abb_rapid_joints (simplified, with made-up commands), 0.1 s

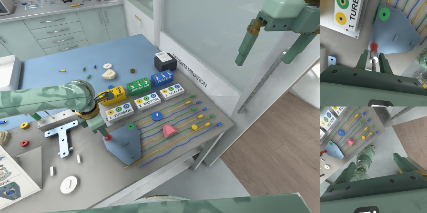R joints 133 56 -108 110 158 -121 94, 386 -276 407, 0 0 -100, 0 -100 0, 110. L joints 79 49 -99 112 100 -89 35, 397 212 98, 2 -1 -100, -84 -54 -1, 32. Torso joints 462. Base. Head -4 51. Camera 107 -5 593, 62 -4 -78, -6 -100 0
T_ROB_R: MoveAbsJ [132.9,55.9,-108.1,110.0,157.6,-120.9,93.8], v10, fine, tool0;
T_ROB_R: g_MoveTo 110.0;
T_ROB_L: MoveAbsJ [79.2,48.7,-99.4,112.2,99.6,-88.7,35.4], v10, fine, tool0;
T_ROB_L: g_MoveTo 32.1;
Set_torso [461.8];
Set_base [0.0,0.0,0.0];
Set_head [-3.7,51.4];

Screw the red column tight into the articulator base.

T_ROB_R: MoveAbsJ [133.0,55.9,-108.1,110.0,157.7,-121.0,93.8], v10, fine, tool0;
T_ROB_L: MoveAbsJ [81.0,48.4,-101.6,112.5,99.4,-87.5,64.9], v100, fine, tool0;
Set_base [-0.1,0.0,0.0];
